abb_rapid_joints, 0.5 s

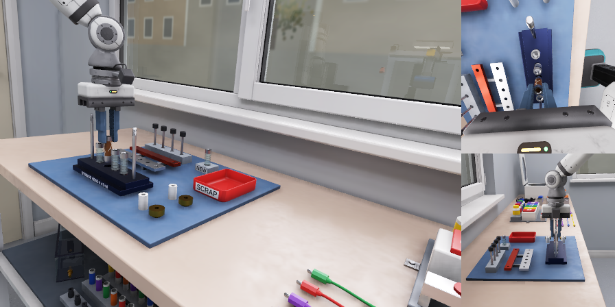R joints 29 15 117 0 47 -118, 450 -215 111, 1 0 -100, -100 2 -1, 17. Torso joints 429. Base. Camera 68 -847 284, 78 57 -26, 61 -79 10
MoveAbsJ [28.9,15.5,116.7,0.1,47.2,-117.9], vmax, fine, tool0;
g_MoveTo 17.2;
Set_torso [428.9];
Set_base [0.0,0.0,0.0];

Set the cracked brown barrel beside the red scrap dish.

MoveAbsJ [30.7,23.0,99.6,0.1,56.8,-119.8], vmax, fine, tool0;
g_MoveTo 13.4;
Set_base [0.1,0.0,0.0];
